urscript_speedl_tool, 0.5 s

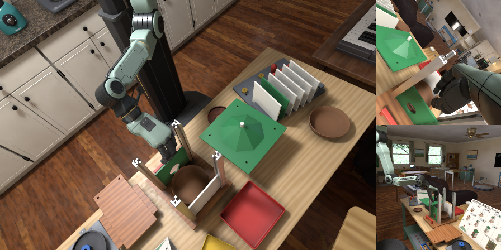R -202 682 316, -3 97 -23, 87 -9 -49, 13, tips 20 40 149, 27 72 150, 5 72 150, -16 73 146. Base. Camera 915, -15 85 51, 98 18 0

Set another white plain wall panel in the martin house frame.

speedl(in_tool([-0.026, 0.028, -0.151, 0.00, 0.01, -0.03]), a=5)
rq_move(227)
set_thumb([0.000, 0.000, 0.000])
set_index([0.000, 0.000, 0.000])
set_middle([0.000, 0.000, 0.000])
set_ring([0.000, -0.002, -0.002])
set_base([0.000, 0.000, 0.000])
